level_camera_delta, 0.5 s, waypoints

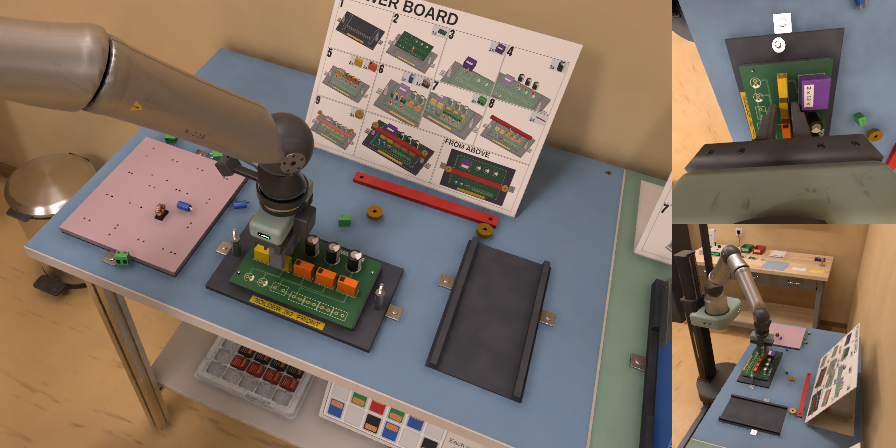R -41 719 552, -2 100 1, 38 0 93, 20. Base. Camera 760, 4 76 65, 100 -6 0

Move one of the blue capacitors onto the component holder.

R476474545499476499500
